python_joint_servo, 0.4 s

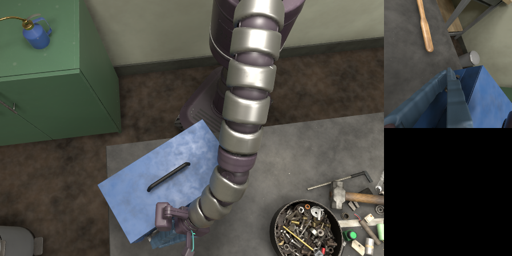R joints -25 32 -2 10 -65 12 -138, 805 204 112, 62 -27 -74, 40 -70 59, 0. Torso joints 334. Camera 729 275 1134, -27 -20 -94, -61 79 1
arm.servo_j([-0.433, 0.551, -0.036, 0.167, -1.127, 0.212, -2.408])
arm.gripper.move(0.000)
torso.move(0.334)

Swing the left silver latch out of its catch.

arm.servo_j([-0.432, 0.558, -0.035, 0.163, -1.141, 0.210, -2.399])
